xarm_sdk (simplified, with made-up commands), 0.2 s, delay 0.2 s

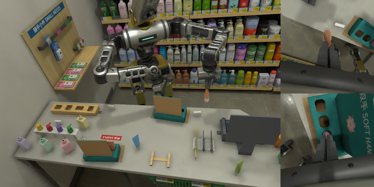R 426 -3 117, 35 19 -92, 84 -50 21, 2. L 517 214 223, 0 0 -100, -25 -97 0, 2. Base. Camera 1286 -220 1027, -73 6 -68, 22 96 -15
right.set_servo_cartesian([426.2, -2.9, 117.5, 166.9, -19.5, 63.4])
right.set_gripper_position(15)
left.set_servo_cartesian([516.6, 213.6, 223.0, -179.9, 0.2, -14.6])
left.set_gripper_position(15)
base.move(0.0, 0.0, 0.0)

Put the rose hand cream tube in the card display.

right.set_servo_cartesian([431.4, -5.1, 109.1, 166.9, -19.6, 63.3])
right.set_gripper_position(38)
left.set_servo_cartesian([516.6, 213.6, 223.2, -179.9, 0.2, -14.7])
left.set_gripper_position(29)
base.move(0.0, 0.1, 0.0)
